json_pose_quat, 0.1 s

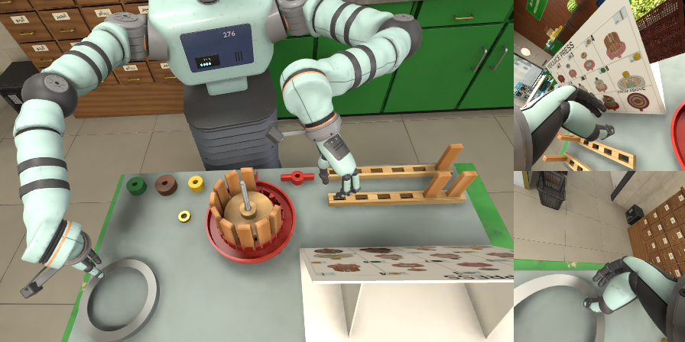R 612 -345 60, 24 17 -96, -78 -55 -29, 31, tips 13 17 105, 20 61 105, 6 61 105. L 589 182 191, -1 0 -100, -83 -56 1, 25, tips 13 -20 105, 20 -58 106, 5 -58 105. Base. Camera 892 25 686, -60 2 -80, 15 98 -8
{"right": {"position": [0.612, -0.345, 0.060], "rotation": [0.130, -0.878, 0.457, -0.066], "gripper": 0.031, "thumb": [0.013, 0.017, 0.105], "index": [0.020, 0.061, 0.105], "middle": [0.006, 0.061, 0.105]}, "left": {"position": [0.589, 0.182, 0.191], "rotation": [0.004, 0.882, -0.470, -0.004], "gripper": 0.025, "thumb": [0.013, -0.020, 0.105], "index": [0.020, -0.058, 0.106], "middle": [0.005, -0.058, 0.105]}, "base": [0.000, 0.000, 0.000]}

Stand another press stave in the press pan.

{"right": {"position": [0.612, -0.346, 0.060], "rotation": [0.131, -0.878, 0.457, -0.067]}, "left": {"position": [0.585, 0.244, 0.185], "rotation": [0.004, 0.836, -0.549, -0.005], "gripper": 0.026}}
